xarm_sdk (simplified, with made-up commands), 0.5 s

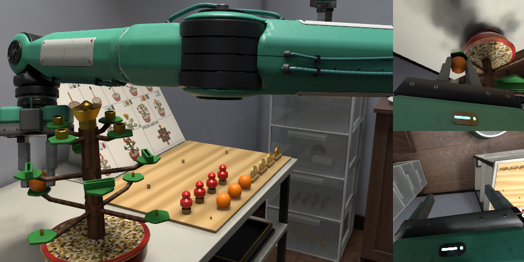R 411 -407 342, 0 0 -100, 0 100 0, 110. L 708 500 152, -19 32 -93, -87 -50 1, 29. Base. Camera 185 998 431, 41 -87 -28, -91 -42 -1
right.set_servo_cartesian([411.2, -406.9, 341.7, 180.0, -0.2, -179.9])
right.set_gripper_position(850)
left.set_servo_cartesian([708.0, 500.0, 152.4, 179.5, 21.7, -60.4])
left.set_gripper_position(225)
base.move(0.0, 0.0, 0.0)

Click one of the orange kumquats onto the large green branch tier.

right.set_servo_cartesian([410.1, -407.0, 342.5, 180.0, -0.1, -179.9])
left.set_servo_cartesian([708.2, 499.8, 155.3, 180.1, 22.1, -60.2])
left.set_gripper_position(372)
